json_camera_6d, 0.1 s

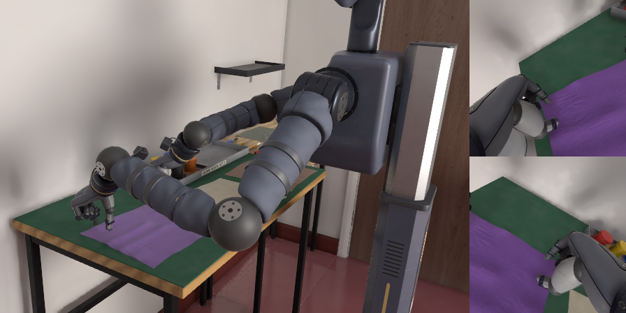R -225 114 1243, -15 98 13, -86 -19 47, 16, tips 15 25 124, 15 69 125, 7 44 72, -10 41 63, -22 40 57. L -322 160 1089, 6 88 47, 86 19 -48, 17, tips 15 -25 124, 15 -69 126, 6 -43 74, -10 -41 62, -22 -40 57. Base. Camera 541, 5 -95 -31
{"right": {"position": [-0.225, 0.114, 1.243], "rotation": [-0.491, 0.042, -0.870, -0.858, -0.194, 0.475], "gripper": 0.016, "thumb": [0.015, 0.025, 0.124], "index": [0.015, 0.069, 0.125], "middle": [0.007, 0.044, 0.072], "ring": [-0.010, 0.041, 0.063], "little": [-0.022, 0.040, 0.057]}, "left": {"position": [-0.322, 0.160, 1.089], "rotation": [0.510, -0.428, 0.746, 0.858, 0.193, -0.476], "gripper": 0.017, "thumb": [0.015, -0.025, 0.124], "index": [0.015, -0.069, 0.126], "middle": [0.006, -0.043, 0.074], "ring": [-0.010, -0.041, 0.062], "little": [-0.022, -0.040, 0.057]}, "base": [0.000, 0.000, 0.000]}

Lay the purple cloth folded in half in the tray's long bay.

{"right": {"position": [-0.204, 0.119, 1.231], "rotation": [-0.502, 0.041, -0.864, -0.852, -0.197, 0.486], "gripper": 0.017, "thumb": [0.014, 0.024, 0.124], "index": [0.015, 0.069, 0.125], "middle": [0.007, 0.044, 0.074], "ring": [-0.010, 0.041, 0.065], "little": [-0.022, 0.040, 0.058]}, "left": {"position": [-0.304, 0.164, 1.077], "rotation": [0.524, -0.425, 0.738, 0.849, 0.197, -0.490], "gripper": 0.017, "thumb": [0.015, -0.024, 0.124], "index": [0.015, -0.069, 0.126], "middle": [0.006, -0.043, 0.075], "ring": [-0.010, -0.041, 0.063], "little": [-0.022, -0.039, 0.059]}, "base": [0.000, 0.000, 0.000]}
